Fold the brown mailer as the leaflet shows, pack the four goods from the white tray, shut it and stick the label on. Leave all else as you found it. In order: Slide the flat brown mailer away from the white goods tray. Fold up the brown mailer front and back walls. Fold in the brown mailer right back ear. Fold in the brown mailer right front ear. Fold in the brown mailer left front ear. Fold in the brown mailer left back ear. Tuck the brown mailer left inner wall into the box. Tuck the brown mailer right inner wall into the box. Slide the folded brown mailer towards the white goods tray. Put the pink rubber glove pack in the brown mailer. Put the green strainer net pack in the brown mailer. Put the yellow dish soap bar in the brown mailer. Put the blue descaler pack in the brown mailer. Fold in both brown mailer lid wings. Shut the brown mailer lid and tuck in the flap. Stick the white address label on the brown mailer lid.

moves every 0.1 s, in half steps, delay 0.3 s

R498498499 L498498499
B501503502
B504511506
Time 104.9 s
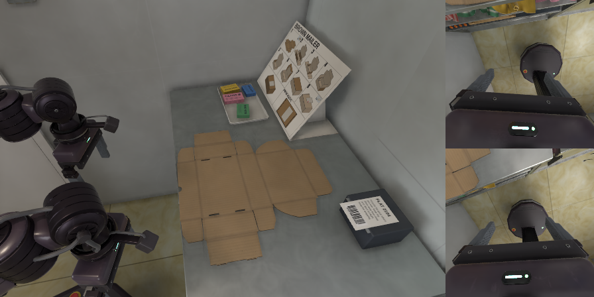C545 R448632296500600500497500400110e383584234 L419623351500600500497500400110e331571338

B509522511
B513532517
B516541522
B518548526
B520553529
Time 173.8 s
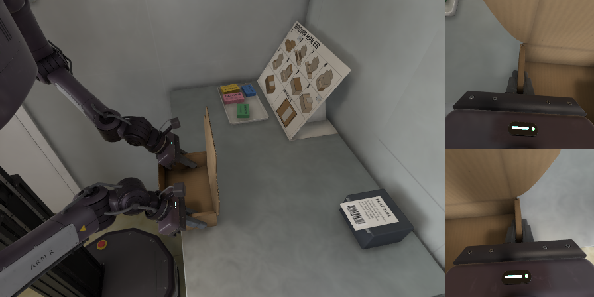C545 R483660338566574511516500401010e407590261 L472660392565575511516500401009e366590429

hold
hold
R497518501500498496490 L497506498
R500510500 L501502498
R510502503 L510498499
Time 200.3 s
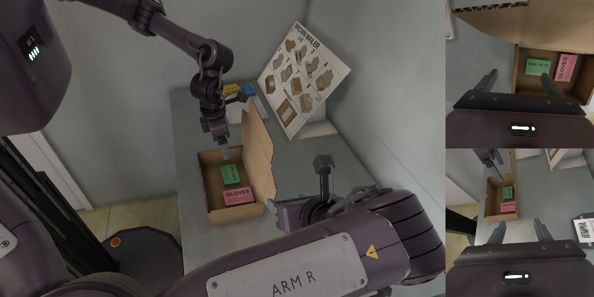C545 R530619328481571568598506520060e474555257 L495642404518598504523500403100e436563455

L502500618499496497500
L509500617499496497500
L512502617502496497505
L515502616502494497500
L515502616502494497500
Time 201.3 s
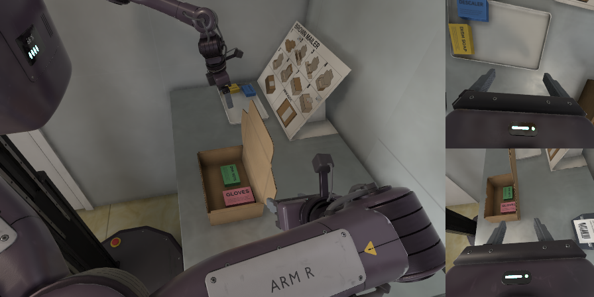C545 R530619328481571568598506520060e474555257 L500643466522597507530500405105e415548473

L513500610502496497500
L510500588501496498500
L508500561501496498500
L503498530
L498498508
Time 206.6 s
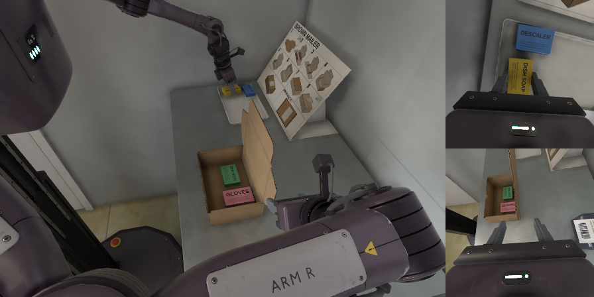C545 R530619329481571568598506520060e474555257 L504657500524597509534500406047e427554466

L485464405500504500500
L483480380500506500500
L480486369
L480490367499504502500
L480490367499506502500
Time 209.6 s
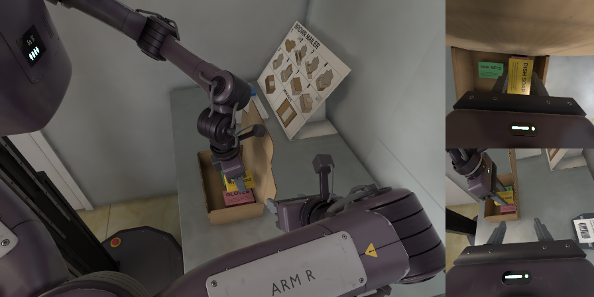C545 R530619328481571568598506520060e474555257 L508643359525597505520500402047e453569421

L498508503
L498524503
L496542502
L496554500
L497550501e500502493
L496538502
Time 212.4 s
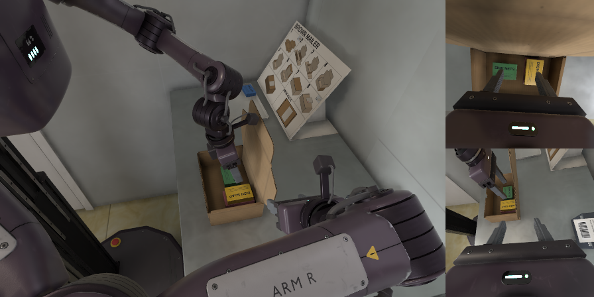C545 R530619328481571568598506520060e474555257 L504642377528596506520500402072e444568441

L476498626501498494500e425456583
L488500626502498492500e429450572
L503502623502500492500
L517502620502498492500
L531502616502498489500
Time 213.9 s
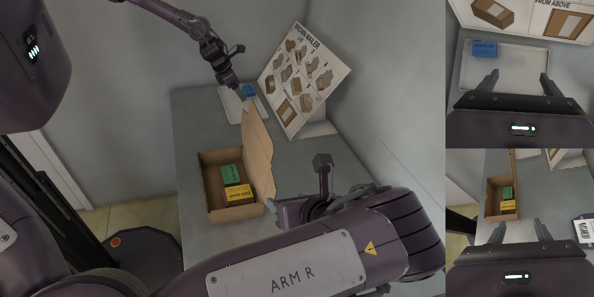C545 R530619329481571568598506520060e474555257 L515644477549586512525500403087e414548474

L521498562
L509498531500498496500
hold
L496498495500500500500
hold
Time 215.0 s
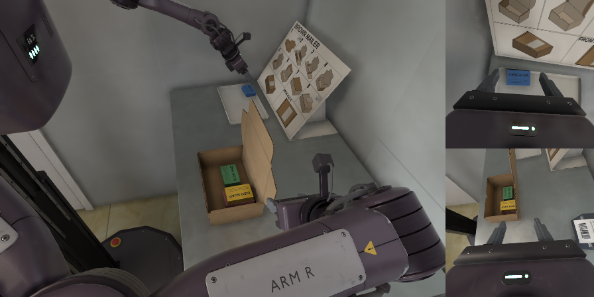C545 R530619329481571568598506520060e474555257 L524645501555582514526500403087e422551470

hold
L498496499
hold
L498504499
L497518498
L498536496500498500500
L498550499500496500500
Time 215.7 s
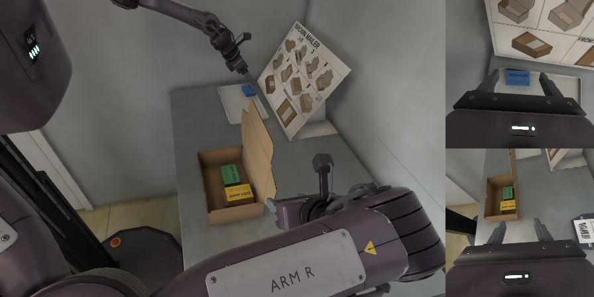C545 R530619329481571568598506520060e474555257 L525645501555582514526500403087e422552470

L498552499
L498542499503498499500
L498528499
L497518498
L497510498
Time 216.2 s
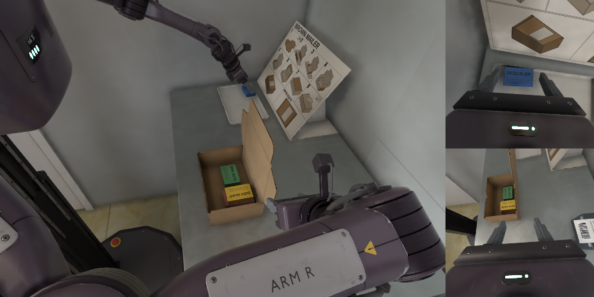C545 R530619329481571568598506520060e474555257 L525658501555582516528500404087e429559463

hold
hold
L497496498500500500474
hold
hold
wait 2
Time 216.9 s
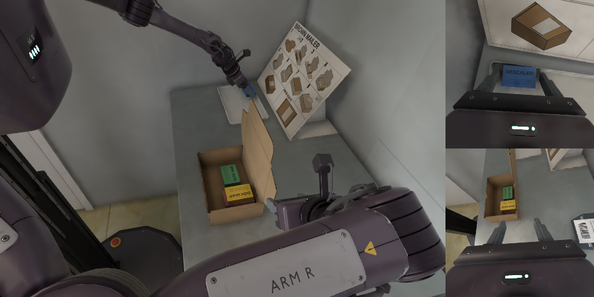C545 R530619329481571568598506520060e474555257 L525661502555582516528500404087e431561460

hold
hold
hold
hold
L497496498500500500490
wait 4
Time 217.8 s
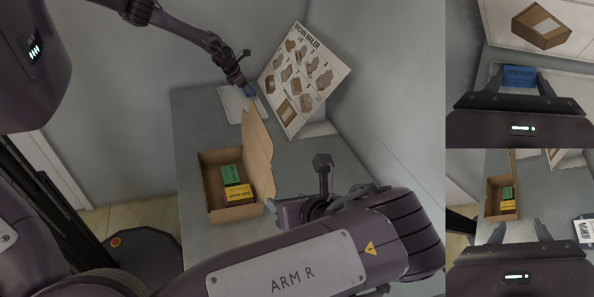C545 R530619329481571568598506520060e474555257 L525661502555582516528500404069e431561460

hold
hold
hold
L495496497
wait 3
L497478498
L496458495e483474529
L493440491
L491432480
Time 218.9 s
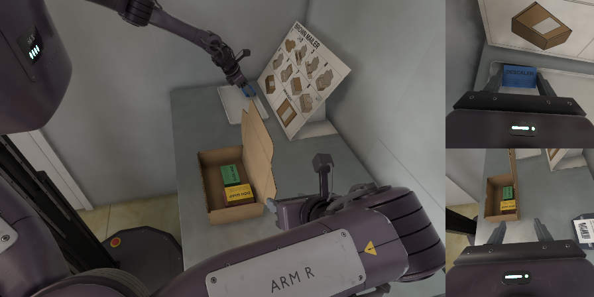C545 R530619329481571568598506520060e474555257 L525660501555582516528500404069e430560461

L480442451
L470462417498502499500
L461478393
L459486382500504500500e466486514
L457490377e476490509
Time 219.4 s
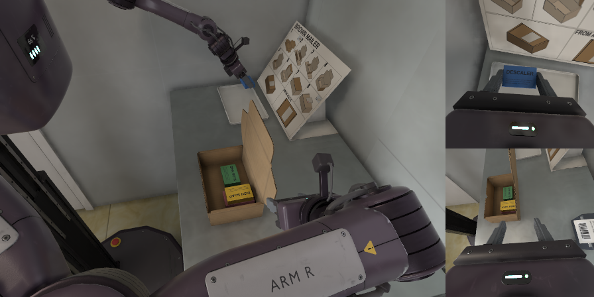C545 R530619329481571568598506520060e474555257 L521646491555582516528500404069e416550472

L459492378e484498504
L456492378500504500500e490504501
L456490378e495510497
L456492378e501514494
L459492378498502499500
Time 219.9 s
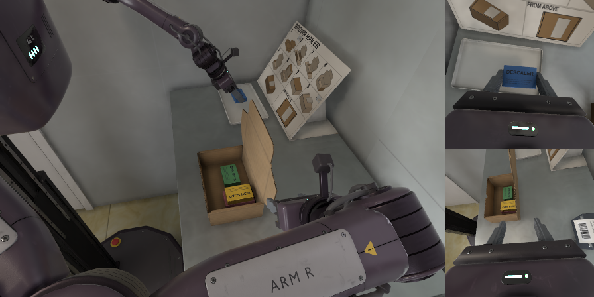C545 R530619329481571568598506520060e474555257 L510643458556582515525500403069e408548475

L461492379500504500500
L462492380500504500500
L475494382
L490496384500502500500e545548464
L506500389500502500500e555552454
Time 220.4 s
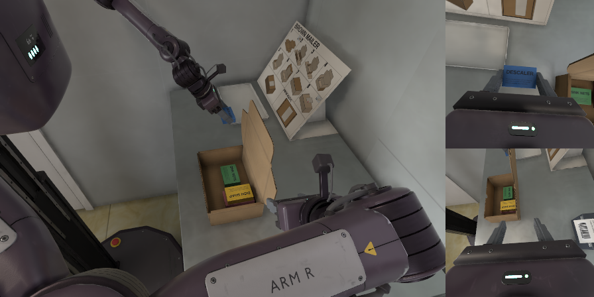C545 R530619328481571568598506520060e474555257 L499641425556582513523500403069e410554472

L516500391500502500500e555554442
L522502392500502500500e553554434
L522502397e551550430
L517502417500502500500
L513498440
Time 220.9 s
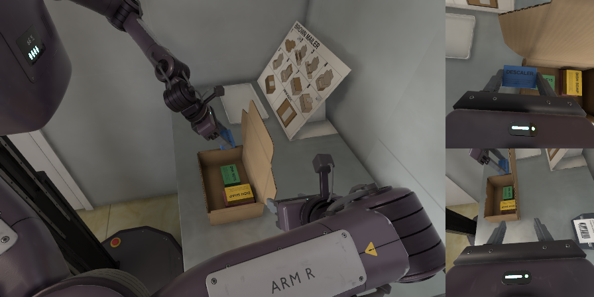C545 R530619328481571568598506520060e475554257 L502641392556582512521500402069e423568459

L506498471
L500500493
hold
hold
hold
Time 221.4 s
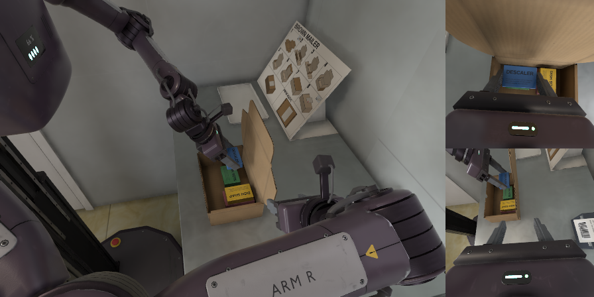C545 R530619328481571568598506520060e474555257 L504641381556582512520500402069e429574449

hold
L498500503
hold
L498500503
hold
hold
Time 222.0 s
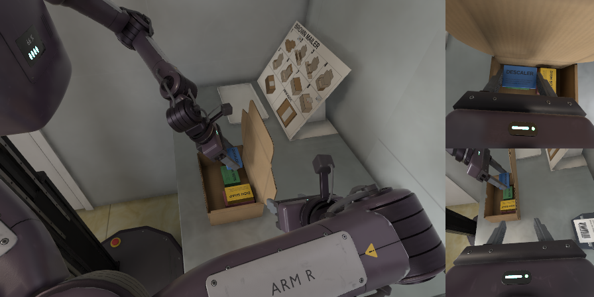C545 R530619328481571568598506520060e474555257 L504642381556582512520500402069e429574449

L499510502
L499524502
L499542502
L499554502
L496552502
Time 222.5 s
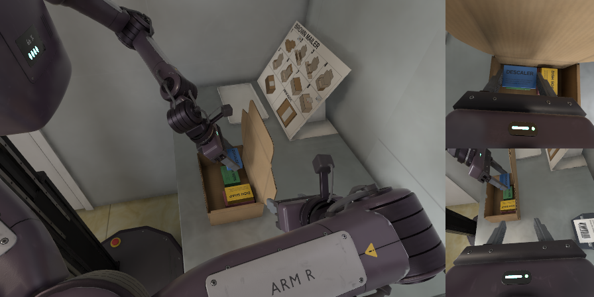C545 R530619328481571568598506520060e474555257 L504644381556582512520500402069e430573449

L497540501
L497526501
L496514502
hold
hold
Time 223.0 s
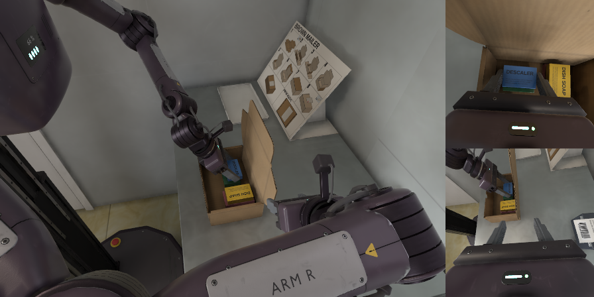C545 R530619328481571568598506520060e474555257 L505657381556582512520500402069e433574446

hold
hold
L497500501500500500514
L497500501500500500509
hold
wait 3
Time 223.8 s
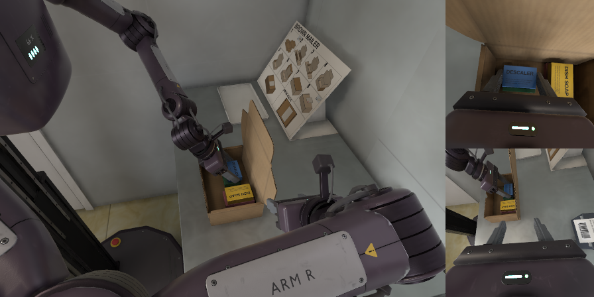C545 R530619328481571568598506520060e474555257 L505657381556582512520500402077e433574446

hold
hold
L497488501e505494503
L497466501
L495442504500504500503
L492422509501512503500
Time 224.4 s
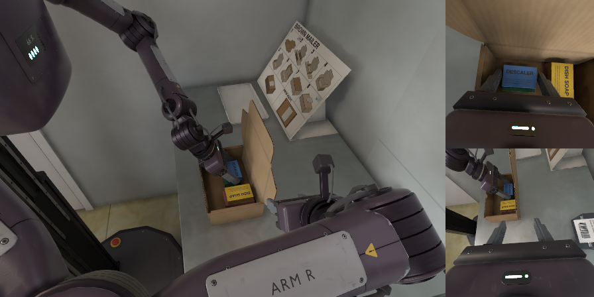C545 R530619328481571568598506520060e474555257 L504656381556582512520500402078e434573446

L486424515501524505494
L478444524502536508500e465482542
L470460531500546512485e471468548
L467466536502554513500
L466470541501556510496
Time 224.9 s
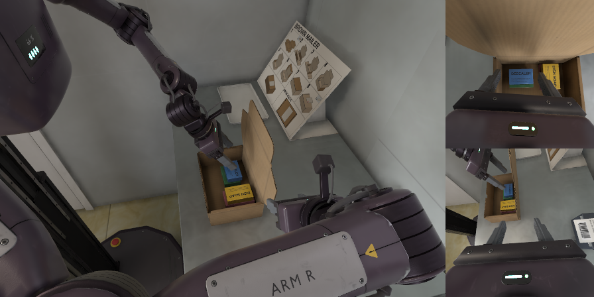C545 R530619328481571568598506520060e474555257 L501638385553585500498501400071e426570455

L472470544498554508500
L478470548495556501500
L486472555491556495500
L494472561487556490500
L502472567483554485500
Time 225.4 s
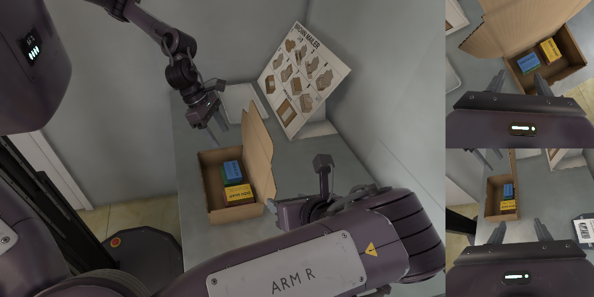C545 R530619328481571568598506520060e474555257 L494630397542587474448499415062e416556470

L509472563482550483503
L515472553487546487500
L524472538498544496500
L534470521511540502500
L544468505523536509495
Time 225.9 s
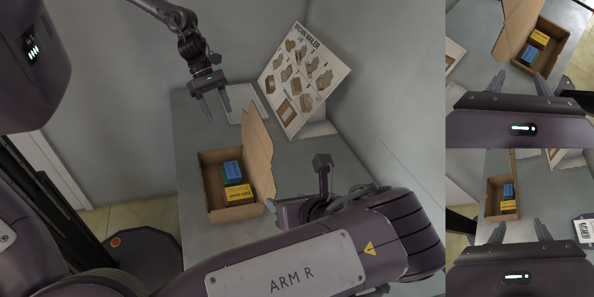C545 R530619329481571568598506520060e474555257 L495623412534578447417498445062e407544477

L552466491534530518500
L551468484536524517500e635476446
L540474484531520514500e612458448
L523482493523512509500
hold
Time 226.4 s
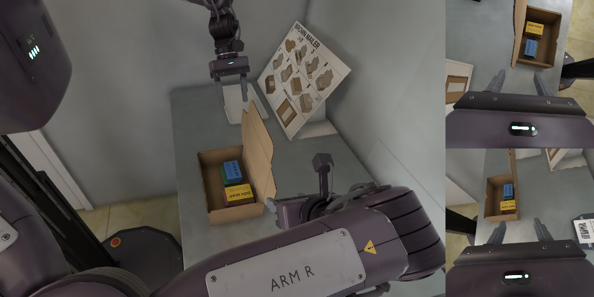C545 R530619329481571568598506520060e474555257 L508615414509590457404497474060e432542469

hold
L495500501500500500500
hold
R497504505500500500496 L499504497500500500496
R494510510 L500514493e511498493
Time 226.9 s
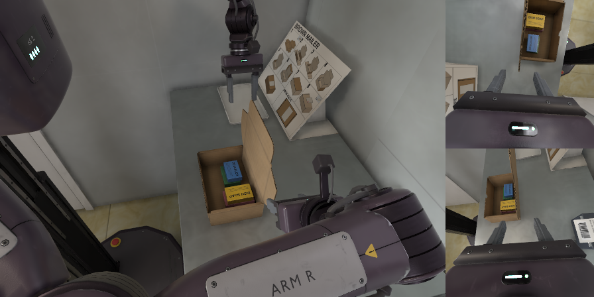C545 R530619328482571568598506520060e474555257 L511613413503594466402496479060e441538464

R488518521500502500488e501504505 L497528489500502500488e513502489
R484528530501504498500e501502503 L499538486
R482534534501504498480e499508506 L499546483500500500492
R481534535 L497550482500500500500
R483530532498504499496 L499542483500502500495
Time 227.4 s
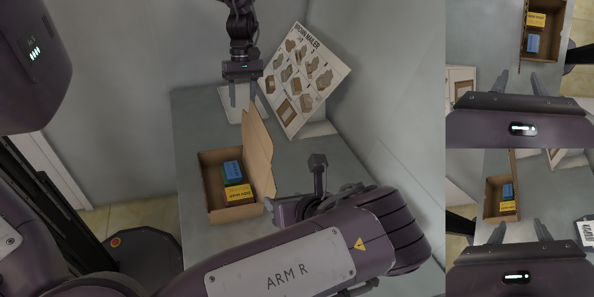C545 R528623333483571569598506519053e474556257 L512619410503594466402495479048e443539463

R487522525 L498532487
R490514513501502498500 L498518492
R494504506 L497508498
hold
hold
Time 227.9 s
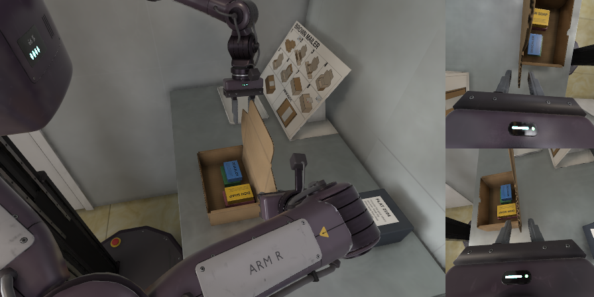C545 R525631340485571569599505516036e472560258 L512629407502594466402495480036e445544459

R498498499500500500464 L497498501500500500464
hold
hold
hold
hold
hold
